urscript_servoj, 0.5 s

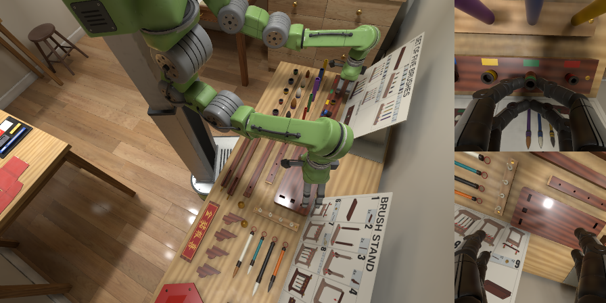R joints 31 -27 96 45 118 150 -4, 412 -400 177, 0 0 -100, 0 100 0, 126, tips 18 -74 147, 18 74 147, -18 74 147, -18 -74 147. L joints -11 32 25 36 38 -114 -64, 629 88 43, 0 1 -100, 39 92 0, 12, tips 19 14 146, 18 -15 146, -18 -6 143, -18 6 143. Torso joints 724. Base. Camera 279 -664 866, -16 47 -87, 99 7 -15
servoj([0.5494, -0.4765, 1.6766, 0.7844, 2.0583, 2.6236, -0.0620]) # right
rq_move(0) # right
set_thumb([0.018, -0.074, 0.147]) # right
set_index([0.018, 0.074, 0.147]) # right
set_middle([-0.018, 0.074, 0.147]) # right
set_ring([-0.018, -0.074, 0.147]) # right
servoj([-0.1989, 0.5648, 0.4312, 0.6344, 0.6551, -1.9975, -1.1148]) # left
rq_move(230) # left
set_thumb([0.019, 0.014, 0.146]) # left
set_index([0.018, -0.015, 0.146]) # left
set_middle([-0.018, -0.006, 0.143]) # left
set_ring([-0.018, 0.006, 0.143]) # left
set_torso([0.724])
set_base([0.000, 0.000, 0.0000])

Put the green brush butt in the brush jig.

servoj([0.5490, -0.4753, 1.6762, 0.7837, 2.0575, 2.6238, -0.0620]) # right
servoj([-0.1977, 0.5818, 0.3825, 0.6216, 0.6204, -1.9313, -1.1498]) # left
rq_move(255) # left
set_thumb([0.018, 0.005, 0.142]) # left
set_index([0.018, -0.002, 0.142]) # left
set_middle([-0.018, -0.002, 0.141]) # left
set_ring([-0.018, 0.002, 0.141]) # left
set_base([0.000, 0.000, 0.0002])
